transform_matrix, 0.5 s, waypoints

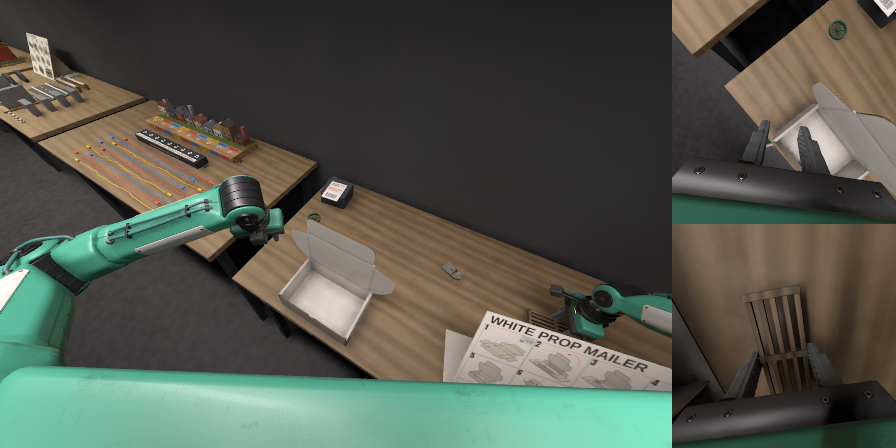R 382 -669 31, 0 0 -100, 92 -39 0, 57. L 504 197 282, 30 7 -95, 20 -98 -1, 35. Base. Camera 133 0 783, 65 2 -76, 3 -100 0
right matrix: 0.386 0.923 -0.001 0.382 0.923 -0.386 -0.003 -0.669 -0.003 0.001 -1.000 0.031; gripper: 0.057
left matrix: 0.932 0.197 0.303 0.504 0.185 -0.980 0.069 0.197 0.311 -0.009 -0.950 0.282; gripper: 0.035
base: 0.000 0.000 0.000

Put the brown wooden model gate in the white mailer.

right matrix: 0.386 0.922 -0.002 0.380 0.922 -0.386 -0.002 -0.667 -0.003 -0.001 -1.000 0.180; gripper: 0.054
left matrix: 0.932 0.197 0.304 0.504 0.185 -0.980 0.069 0.198 0.311 -0.008 -0.950 0.337
